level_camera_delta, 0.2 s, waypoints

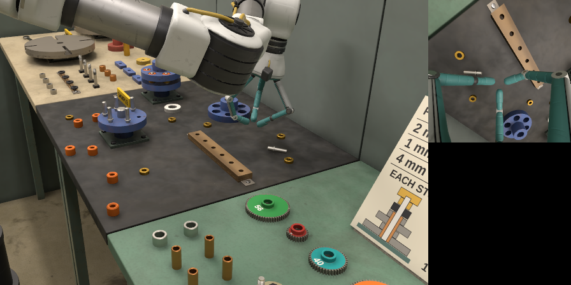R 93 478 1037, -18 98 -1, -78 -14 61, 21, tips 0 -17 167, 15 8 167, -15 8 168. Base. Camera 524, 0 44 90, 100 -1 0

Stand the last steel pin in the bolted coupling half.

R545510488505460482499t500500500i500500500m500500500 B500500500
